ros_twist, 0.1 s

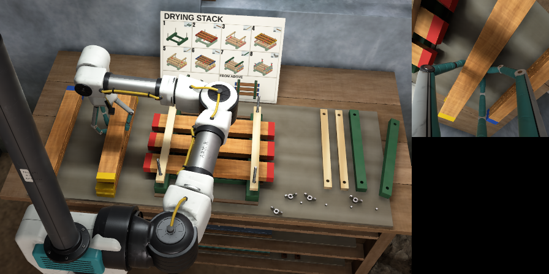R 544 85 91, 0 0 -100, -5 100 0, 45, tips 0 -46 199, 14 15 196, -14 15 196. Base. Camera -348 -327 1302, 59 7 -81, 10 -99 -1

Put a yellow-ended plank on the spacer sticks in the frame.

twist: {linear: {x: -0.015, y: -0.044, z: 0.188}, angular: {x: 0.02, y: -0.01, z: 0.67}}
gripper: {position: 0.030}
thumb: {thumb_x: 0.000, thumb_y: 0.000, thumb_z: 0.000}
index: {index_x: 0.000, index_y: 0.000, index_z: 0.000}
middle: {middle_x: 0.000, middle_y: 0.000, middle_z: 0.000}
cmd_vel: {linear: {x: 0.000, y: 0.000}, angular: {z: 0.00}}
